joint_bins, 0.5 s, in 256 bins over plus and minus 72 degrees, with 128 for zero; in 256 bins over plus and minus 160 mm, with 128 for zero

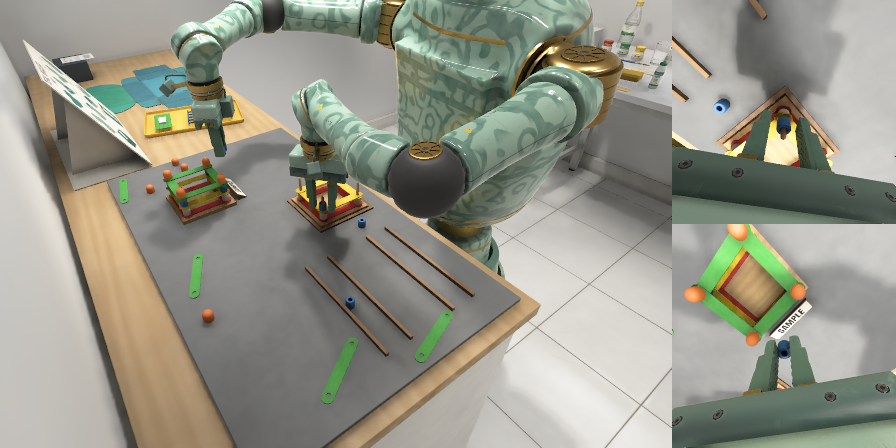R joints 106 37 -96 87 -118 107 40, 553 -203 128, -1 0 -100, -40 -91 1, 15. L joints 92 15 -91 107 117 -108 -7, 405 6 61, 0 0 -100, 73 -69 0, 30. Torso joints 281. Base. Camera 665 624 550, -33 -70 -63, -90 44 -2

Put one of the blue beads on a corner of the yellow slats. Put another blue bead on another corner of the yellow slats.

128 128 130 143 127 127 133 21 137 138 131 134 139 125 126 69 128 128 128 128
